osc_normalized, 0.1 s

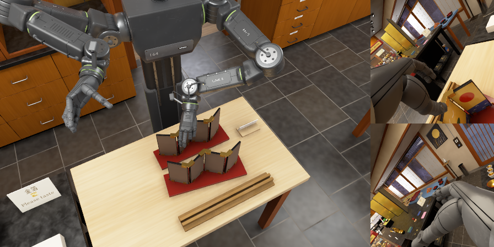R 529 -299 1468, 96 27 -12, 26 -96 -6, 81, tips 13 -10 103, 18 89 104, 3 90 105, -11 90 102, -24 88 86. L 411 -40 1066, 22 -14 -97, -87 42 -25, 49, tips 13 -8 105, 20 -70 105, 6 -71 105, -8 -33 56, -18 -33 50. Base. Camera 1019 -194 2011, -58 15 -80, 30 95 -4

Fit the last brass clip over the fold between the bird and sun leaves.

[0.000, 0.000, 0.000, 0.000, 0.000, 0.000, -1.00, 0.000, 0.000, 0.000, 0.000, 0.000, 0.000, 0.000, 0.000, 0.000, 0.000, 0.000, 0.000, 0.000, 0.000, 0.000, -0.037, 0.002, 0.037, -0.011, -0.028, -0.058, -0.24, 0.000, 0.000, 0.000, 0.000, 0.000, 0.000, 0.000, 0.000, 0.000, 0.000, 0.000, 0.000, 0.000, 0.000, 0.000, 0.000, 0.000, 0.000]
